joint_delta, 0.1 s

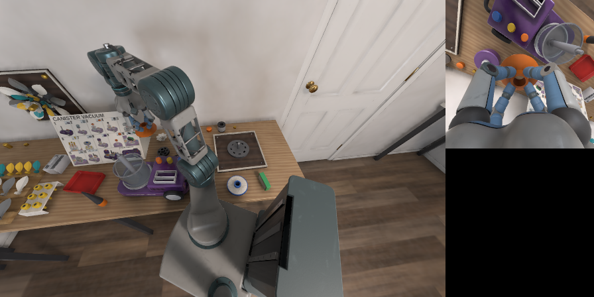R joints 57 -40 3 94 0 83 -27, 474 -239 325, 0 0 -100, 98 17 0, 29, tips 0 -23 157, 22 0 158, 0 25 157, -25 0 157. Torso joints 576. Base. Head -69 52. Camera -33 92 782, 22 -57 -79, -93 -36 0

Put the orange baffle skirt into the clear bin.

R460487490506503504549485t500508497i485499493m502488495r511499495
